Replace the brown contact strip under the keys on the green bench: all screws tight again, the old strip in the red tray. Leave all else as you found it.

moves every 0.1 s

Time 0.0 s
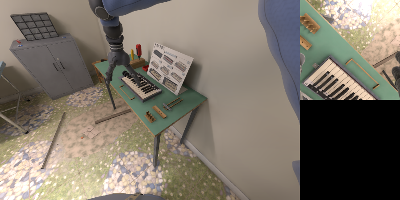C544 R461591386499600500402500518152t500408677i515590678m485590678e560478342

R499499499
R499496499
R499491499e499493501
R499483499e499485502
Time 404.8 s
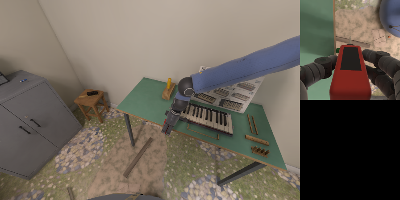C543 R528665360484599506460499408036t500471676i515529678m485529678e631523341

R503500508
R502499508
R502499507
R501499504
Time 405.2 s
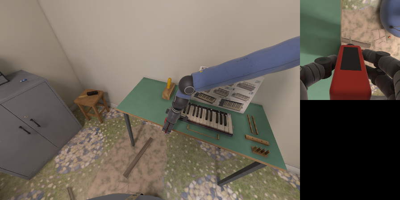C543 R530665362484599505460499408036t500471676i515529678m485529678e632523340

R499499501
R497499497
R496499493
R495499491
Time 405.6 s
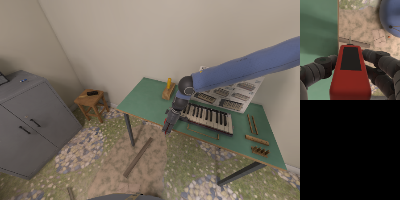C543 R529665360484599506460499408036t500471676i515529678m485529678e632523341

R495499491
Re505498496
hold
hold
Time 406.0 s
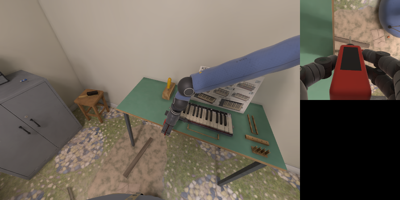C543 R528665359484599506460499408036t500471676i515529678m485529678e631523341

hold
R499488500
R499474500
R499460500e509472484
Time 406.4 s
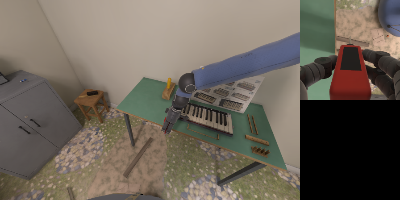C543 R528657358484599506460499408036t500471676i515529678m485529678e632519339

R499452499e510464480
R499448500e511463477
R500449503500501500500e512466476
R508456513500507500500e515473475
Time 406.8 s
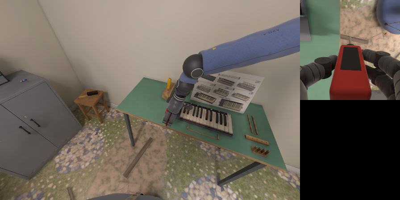C543 R529635360484598507458500409036t500471676i515529678m485529678e634503332

R517465524499515500500
R524474533499520500500
R527481538500523499500
R528485540500524499500e514496485
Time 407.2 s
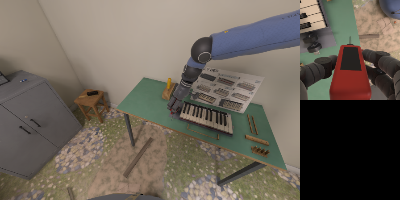C543 R540624374487599511432499427036t500471676i515529678m485529678e639498325

R528487540500524499500e512498488
R529488540501525499500e511499490
R529489540501525499500e509500492
R529490540501525499500e508502494
